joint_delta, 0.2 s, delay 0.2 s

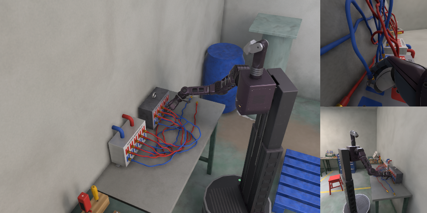R joints 5 37 5 65 84 -43 -119, 488 -415 46, 57 -32 -76, 48 88 -1, 10, tips 14 28 104, 21 51 105, 5 51 105, -9 36 47, -18 35 43. Torso joints 816. Base. Camera 684 1366 1508, -6 -78 -62, -99 10 -3

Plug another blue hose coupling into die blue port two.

R553501503421523486442490t508545465i495474487m498473483r500500500l500500501 B500500500
